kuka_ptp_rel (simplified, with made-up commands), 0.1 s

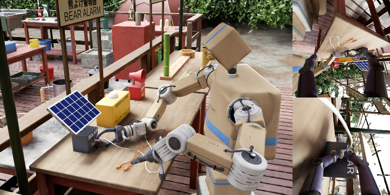R joints 65 25 -113 69 43 -15 76, 634 -109 57, 87 49 -1, 0 3 100, 2, tips 0 -9 145, 0 10 146. L joints 75 75 -60 114 -60 31 -27, 377 253 161, 16 -76 -63, 98 21 0, 126, tips 0 75 146, 0 -74 147. Torso joints 416. Base. Camera 416 1303 811, -1 -93 -35, -100 2 -1

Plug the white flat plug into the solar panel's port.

R: GRIP(0.0)
